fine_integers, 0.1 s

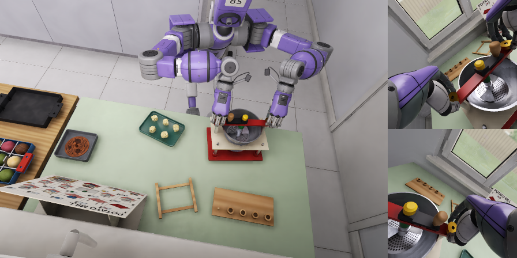R 536 -107 222, 0 0 -100, 92 -40 0, 21, tips 10 28 124, 22 63 125, 4 65 125, -13 59 122. L 570 95 224, -1 0 -100, -91 41 1, 22, tips 16 -31 123, 21 -67 125, 4 -67 125, -13 -65 122. Base. Camera 1046 -386 1034, -50 17 -85, 21 98 7
53636,-10731,22215,-26250,-17178,-20,2118,1032,2761,12387,2202,6265,12520,384,6493,12526,-1289,5873,12183,56996,9494,22382,17033,-26298,-57,2151,1646,-3054,12334,2064,-6692,12505,411,-6718,12453,-1273,-6452,12195,0,0,0

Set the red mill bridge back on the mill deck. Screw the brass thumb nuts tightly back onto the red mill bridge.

53655,-10843,22315,-29017,-12138,22,618,1932,4661,11887,2061,5245,12175,424,5838,12270,-1289,5865,12185,56996,9484,22482,12071,-28885,45,651,1646,-4654,11934,2064,-5492,12205,411,-6118,12353,-1273,-6252,12195,15,-4,-2
